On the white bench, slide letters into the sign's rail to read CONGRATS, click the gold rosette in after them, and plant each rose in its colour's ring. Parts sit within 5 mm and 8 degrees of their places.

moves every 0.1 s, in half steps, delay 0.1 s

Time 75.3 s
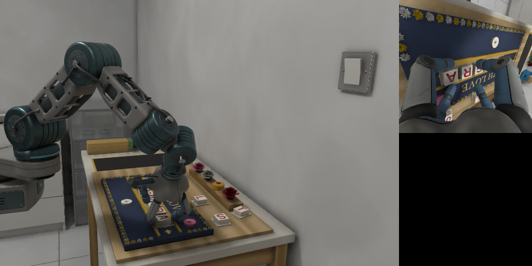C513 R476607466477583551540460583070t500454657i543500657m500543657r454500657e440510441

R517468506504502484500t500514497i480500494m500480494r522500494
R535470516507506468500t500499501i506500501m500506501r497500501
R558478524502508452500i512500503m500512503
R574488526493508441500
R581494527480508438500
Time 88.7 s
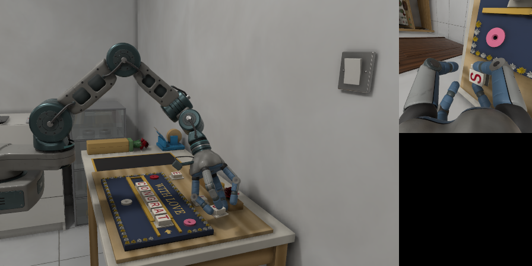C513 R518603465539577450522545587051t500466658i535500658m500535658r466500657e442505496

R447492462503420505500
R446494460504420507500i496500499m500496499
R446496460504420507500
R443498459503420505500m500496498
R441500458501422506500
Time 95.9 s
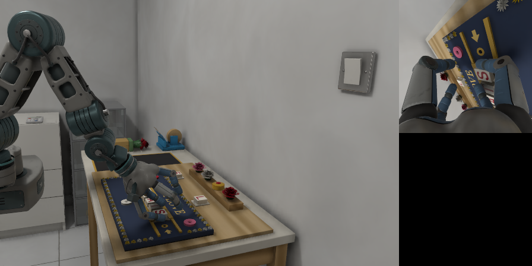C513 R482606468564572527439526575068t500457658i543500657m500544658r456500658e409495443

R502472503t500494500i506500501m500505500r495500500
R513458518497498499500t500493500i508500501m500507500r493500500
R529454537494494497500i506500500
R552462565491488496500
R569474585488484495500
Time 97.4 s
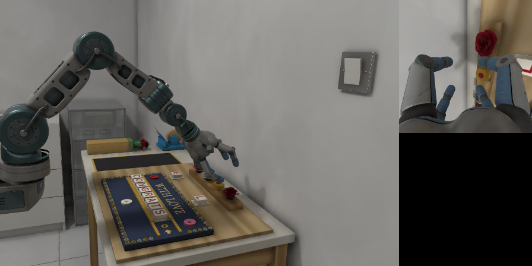C513 R523594520564572528425548546082t500450658i550500657m500550658r450500658e431503476

R510518508
R503510501
hold
hold
hold
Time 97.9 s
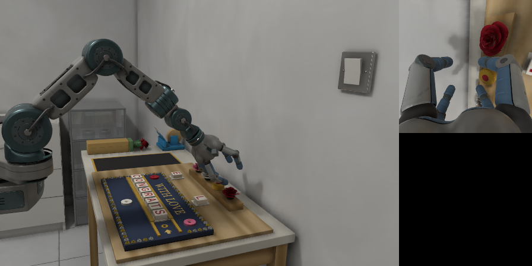C513 R526598523564572527426549545082t500450658i550500657m500550658r450500658e434506480

R494504510
R490506522
R491510519
R495516508
R499522498
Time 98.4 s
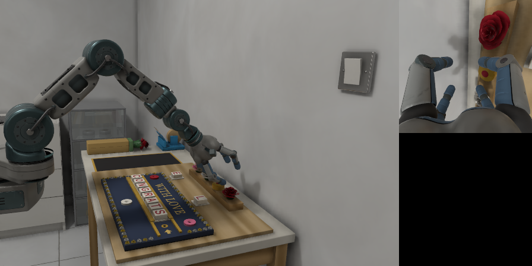C513 R525600526564572527426549545082t500450658i550500657m500550658r450500658e434506482

R502526499
R500522500
R500516500t500505500i495500500m500495500r505500500
R497510499
R496506498t500505500i495500500m500494500r505500500
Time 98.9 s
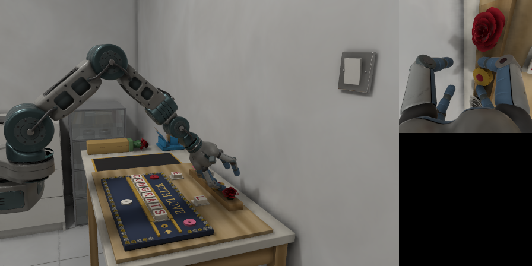C513 R525605526564572527426549545077t500452658i548500658m500548658r452500658e436509483

R495504499t500505500i495500500m500494500r505500500
R496504498t500503499i496500499m500495499r504500499
R497502499t500511497i484500496m500484496r517500496
Rt500517495i474500492m500474491r526500492
Rt500514496m500477492r521500493
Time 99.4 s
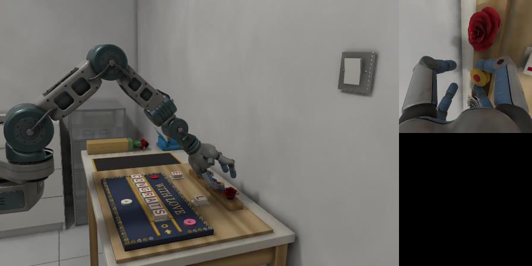C513 R524606526564572527426549545058t500463656i541500657m500540657r465500656e436509483

Rt500492503i501500501m500501501r489500504
R502498499m500502501r481500506
R500486500t500489503
R499472498
R491462484500510500500i498500500
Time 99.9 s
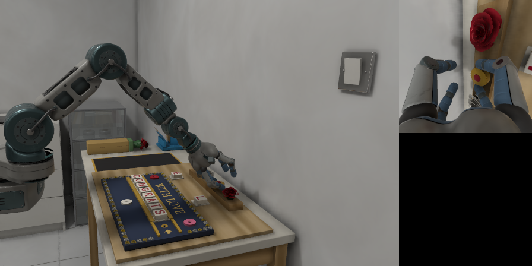C513 R524604526564572527426549545065t500459657i543500658m500543658r460500657e436509483

R482458466500524500500m500498499
R469468444500542500500
R458484425498558501500i497500499
R452494415498564501500m500498499
R451498413498566501500m500497499
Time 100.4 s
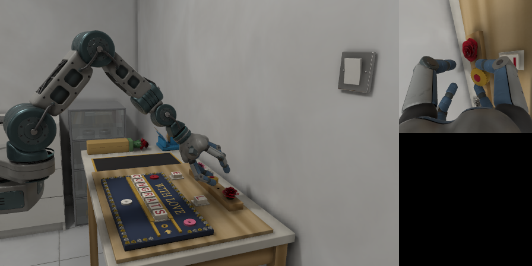C513 R516597511569572505445549568065t500459657i542500658m500543658r459500657e427501483

R450500411498566501500i497500499e482498520
R450500411497564499500
R446500409497564499500
R446500409500564500500m500496500
R444502410498562501500i497500499
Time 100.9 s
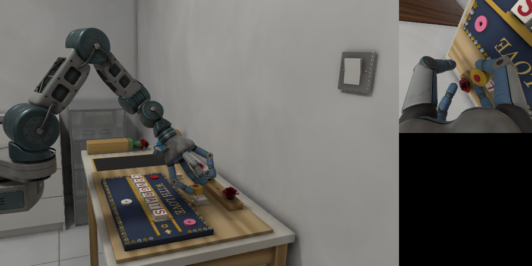C513 R503596487561572466491549587065t500459657i542500658m500543657r459500657e422499488

R442502406498562501500
R441504405498560501500
R444506405498556501500i496500499m500496499
R446512413498546501500
R456518429498534501500
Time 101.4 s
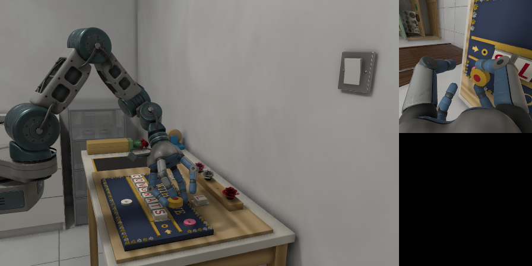C513 R487597462535572440536549580064t500459657i542500657m500542658r459500657e423499487

R471524455500518500500m500496499
R487530478
R496524493m500495499
R499514498i495500499
hold
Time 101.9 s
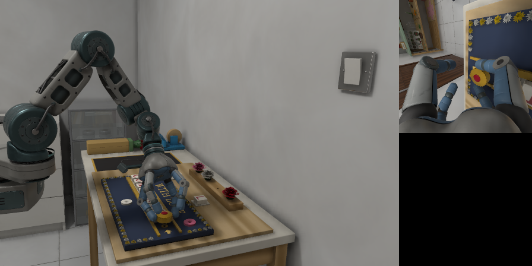C513 R482603453528572436545549575064t500459657i542500657m500542658r459500657e426501485

hold
hold
R501500502498502501500
R500502504
R500506504m500495498
R500508500
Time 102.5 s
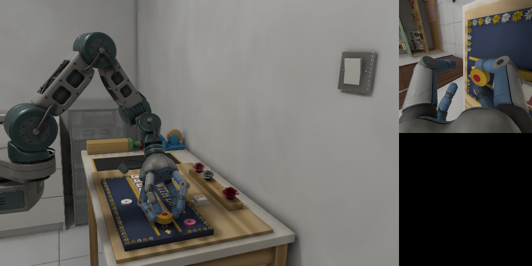C513 R482604453527571436545550574064t500459657i542500657m500542658r459500657e427502486

R500508500
R500508500i494500500m500495499
R500508500
R500508500
R500506500i494500499
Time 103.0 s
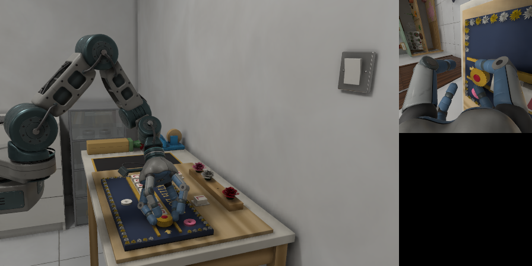C513 R482606453527571436545550574064t500459657i542500658m500542657r459500657e428503486

hold
Ri495500498m500494499
hold
hold
hold
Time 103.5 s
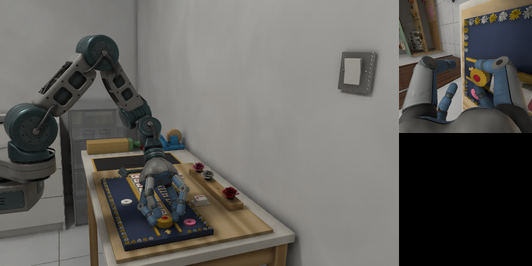C513 R482607453527571436545550574064t500459657i541500658m500542657r459500657e429503487

R501500497t500496500i499500499m500498500r496500500
R502498496t500494500i502500499m500501500r494500500
R501494495t500492500i506500499m500506500r491500500
R501492495t500494500i507500499m500507500
R501494497i506500500m500506500r496500500
Rm500504500
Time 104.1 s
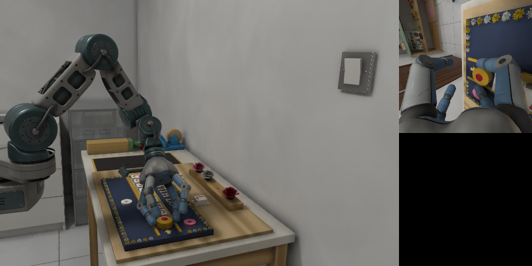C513 R482606452527571436545550574077t500451657i547500657m500546657r451500657e428503486

Ri502500501
hold
R500498500
R500492500
R499484498
R491472496
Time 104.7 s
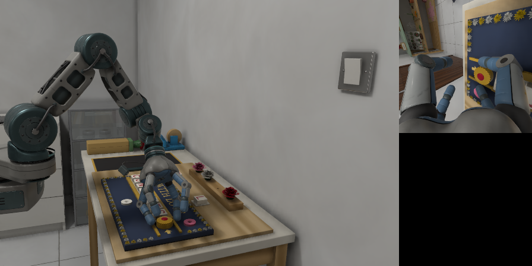C513 R482604452527571436545550574082t500450657i551500657m500550657r450500657e428502485

R483466494
R468472489
R460484487e463480477
R468500489
R482512492501502502500
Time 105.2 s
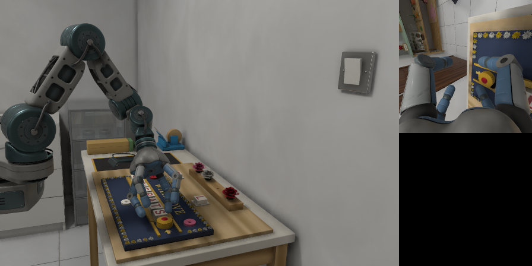C513 R475598450528571436545549574082t500450657i551500657m500550657r450500657e421497481

R495518499
R500516500
R500512500
R500512500
R499512498
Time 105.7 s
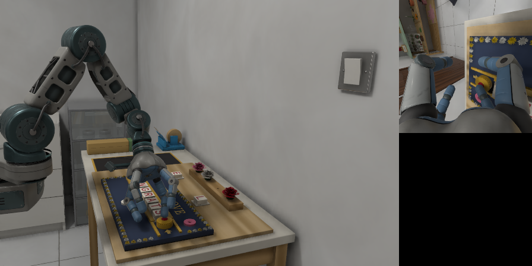C513 R474602450527572436546549574079t500450657i551500658m500548657r450500657e421498481

R499514498m500504501
Rm500506501
Rm500508502
Rm500509502
Rm500511502
R497506495m500512503
R497496495m500513503
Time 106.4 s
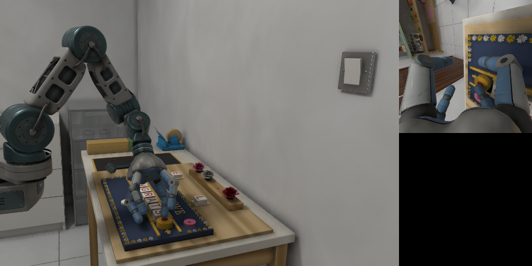C513 R474603450528572437546548575077t500450657i551500658m500545656r450500657e422498482

R497482499498498504500t500497500i503500500m500516502r497500500
R505464516497490502500m500516501
R512450537497482502500m500507500
R524458567498468501500m500496499
R533474595499456498500m500493499
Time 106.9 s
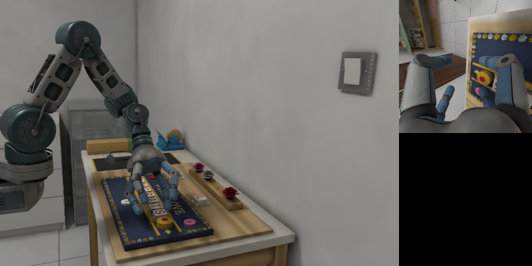C513 R475596453531572438540549577096t500447657i553500657m500561658r447500657e417495480

R535486607497448499500m500494499
R536490611497448499500
R536494611499450498500m500498500
R536498611501450497500
R535498610501450497500
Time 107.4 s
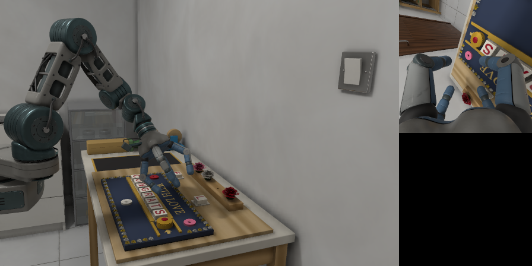C513 R485591481555571456504550586089t500447657i553500657m500554657r447500657e413493487

R534496612501450497500
R534498612502450499500
R534498612500452500500
R534498612501452497500e510512513
R533498615501452497500e512518509
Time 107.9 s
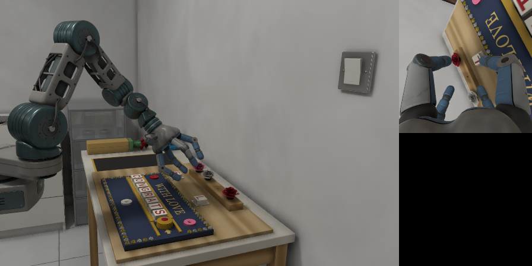C513 R494591512570570485466551579088t500447657i553500657m500554657r447500657e413494492

R532498613502454499500e519514517
R532500613502456499500e523516519
R532502618502458499500e526518524
R531504612502460499500
R529508601502468499500
